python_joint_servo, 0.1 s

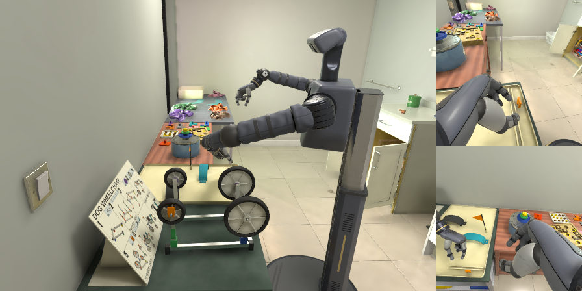R joints 66 82 -54 106 104 -58 26, 511 -330 1171, -5 50 -87, 100 9 0, 16, tips 15 25 125, 15 69 126, 6 43 74, -10 40 66, -22 39 60. L joints 71 13 -102 62 138 -43 -30, 502 -93 905, -54 -31 -78, -50 87 0, 15, tips 15 -26 124, 15 -68 125, 7 -43 74, -10 -40 66, -21 -39 60. Torso joints 779. Base. Camera 55 1298 1523, 33 -88 -35, -94 -35 1
right.servo_j([1.147, 1.432, -0.937, 1.854, 1.807, -1.016, 0.449])
right.gripper.move(0.016)
right.move_thumb(0.015, 0.025, 0.125)
right.move_index(0.015, 0.069, 0.126)
right.move_middle(0.006, 0.043, 0.074)
right.move_ring(-0.010, 0.040, 0.066)
right.move_little(-0.022, 0.039, 0.060)
left.servo_j([1.246, 0.224, -1.788, 1.082, 2.414, -0.744, -0.518])
left.gripper.move(0.015)
left.move_thumb(0.015, -0.026, 0.124)
left.move_index(0.015, -0.068, 0.125)
left.move_middle(0.007, -0.043, 0.074)
left.move_ring(-0.010, -0.040, 0.066)
left.move_little(-0.021, -0.039, 0.060)
torso.move(0.779)
base.move(0.000, 0.000, 0.000)

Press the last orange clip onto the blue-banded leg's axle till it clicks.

right.servo_j([1.146, 1.432, -0.937, 1.854, 1.808, -1.014, 0.448])
right.move_middle(0.006, 0.043, 0.073)
right.move_little(-0.021, 0.039, 0.060)
left.servo_j([1.183, 0.087, -1.763, 0.927, 2.392, -0.793, -0.563])
left.gripper.move(0.016)
left.move_middle(0.006, -0.044, 0.074)
